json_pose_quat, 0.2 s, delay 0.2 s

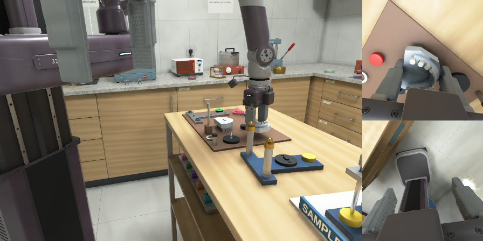R 315 -151 1165, 0 0 -100, 0 -100 0, 94. L 382 411 910, 1 0 -100, -38 -93 -1, 59. Base. Camera 489 -351 1187, -42 85 -33, 90 44 -3
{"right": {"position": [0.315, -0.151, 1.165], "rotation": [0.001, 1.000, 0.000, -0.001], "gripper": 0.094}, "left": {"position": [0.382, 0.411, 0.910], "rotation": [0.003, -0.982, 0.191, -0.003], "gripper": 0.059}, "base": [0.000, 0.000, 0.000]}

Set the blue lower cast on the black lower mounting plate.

{"right": {"position": [0.316, -0.151, 1.165], "rotation": [0.000, 1.000, 0.000, 0.000]}, "left": {"position": [0.395, 0.393, 0.915], "rotation": [0.002, -0.999, 0.043, -0.003], "gripper": 0.049}}
